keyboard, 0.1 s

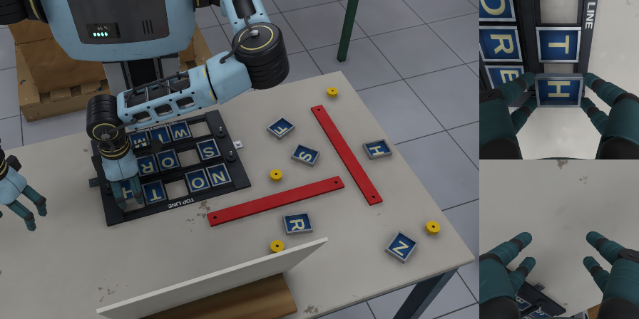R -452 823 523, 0 100 0, -93 0 36, 65, tips 19 -41 131, 19 41 131, -19 41 131, -19 -41 131. L -245 846 598, 0 100 0, 32 0 -95, 55, tips 19 35 131, 19 -36 131, -19 -36 131, -19 36 131. Base. Camera 900, 0 78 63, 100 0 0

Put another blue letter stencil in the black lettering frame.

L> f7 x15
